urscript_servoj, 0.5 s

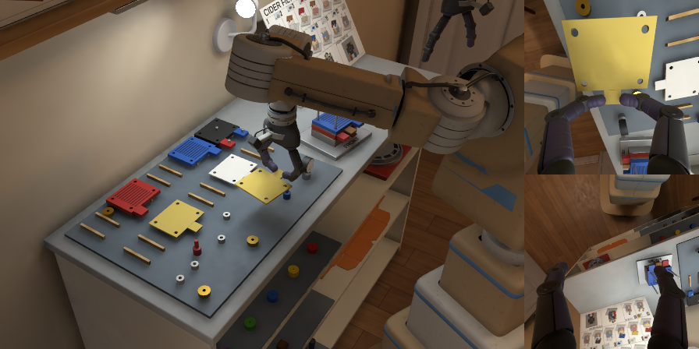R joints 133 10 -116 95 -69 39 83, 386 -133 267, 0 0 -100, 0 100 0, 126, tips 0 -74 146, 0 74 147. L joints 110 52 -119 111 -73 5 -18, 362 357 100, 1 0 -100, 97 25 1, 18, tips 0 19 131, 0 -16 131. Torso joints 498. Base. Camera -452 896 871, 67 -41 -62, -52 -86 0
servoj([2.3194, 0.1717, -2.0165, 1.6610, -1.2054, 0.6840, 1.4536]) # right
rq_move(0) # right
set_thumb([0.000, -0.074, 0.146]) # right
set_index([0.000, 0.074, 0.147]) # right
servoj([1.9165, 0.9009, -2.0724, 1.9317, -1.2674, 0.0940, -0.3214]) # left
rq_move(219) # left
set_thumb([0.000, 0.019, 0.131]) # left
set_index([0.000, -0.016, 0.131]) # left
set_torso([0.498])
set_base([0.000, 0.000, 0.0000])

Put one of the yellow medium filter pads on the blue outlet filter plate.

servoj([2.3155, 0.1717, -2.0164, 1.6634, -1.2032, 0.6791, 1.4568]) # right
servoj([2.0127, 0.7435, -2.1107, 1.7905, -1.2684, 0.2349, -1.2501]) # left
rq_move(249) # left
set_thumb([0.000, 0.011, 0.126]) # left
set_index([0.000, -0.004, 0.125]) # left
set_torso([0.500])
set_base([0.000, 0.000, 0.0002])
